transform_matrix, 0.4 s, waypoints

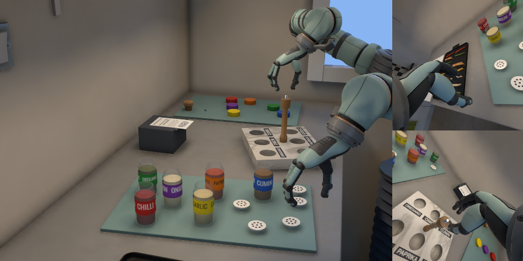R 464 -231 199, 1 0 -100, 93 -36 1, 32, tips 7 16 104, 21 61 106, 5 60 105. L 697 240 138, 0 0 -100, -100 0 0, 55, tips 12 -5 104, 20 -73 106, 5 -73 105. Base. Camera 1140 850 530, -33 -88 -35, -93 36 -1
right matrix: 0.362 0.932 0.007 0.464 0.932 -0.362 -0.001 -0.231 0.001 0.007 -1.000 0.199; gripper: 0.032; thumb: 0.007 0.016 0.104; index: 0.021 0.061 0.106; middle: 0.005 0.060 0.105
left matrix: 0.000 -1.000 0.003 0.697 -1.000 0.000 -0.003 0.240 0.003 -0.003 -1.000 0.138; gripper: 0.055; thumb: 0.012 -0.005 0.104; index: 0.020 -0.073 0.106; middle: 0.005 -0.073 0.105
base: 0.000 0.000 0.000

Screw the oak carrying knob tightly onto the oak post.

right matrix: 0.499 0.866 0.003 0.506 0.866 -0.499 0.000 -0.290 0.002 0.002 -1.000 0.219; gripper: 0.050; thumb: 0.012 0.007 0.104; index: 0.020 0.071 0.105; middle: 0.005 0.070 0.105
left matrix: 0.001 -1.000 -0.002 0.697 -1.000 -0.001 0.001 0.240 -0.001 0.002 -1.000 0.138; thumb: 0.013 -0.005 0.105; index: 0.020 -0.073 0.105; middle: 0.005 -0.074 0.105
